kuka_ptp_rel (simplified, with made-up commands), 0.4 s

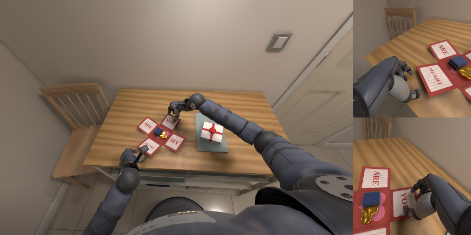R joints 40 31 -50 91 46 -56 34, 582 -80 57, -9 31 -95, 96 28 0, 27, tips 15 18 124, 15 76 125, 6 44 74, -10 40 66, -22 39 59. L joints -12 17 -36 127 -29 -78 93, 401 112 28, 34 -34 -87, -71 -70 0, 27, tips 15 -18 124, 15 -76 125, 6 -44 74, -10 -40 66, -21 -39 60. Torso joints 731. Base. Head -12 52. Camera 124 -15 636, 61 -12 -78, -20 -98 0

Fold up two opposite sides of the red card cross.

R: PTP_REL {A1 6.13, A2 -1.20, A3 -1.18, A4 -12.62, A5 21.07, A6 0.15, A7 -29.08}
R: GRIP(26.8)
L: GRIP(27.2)
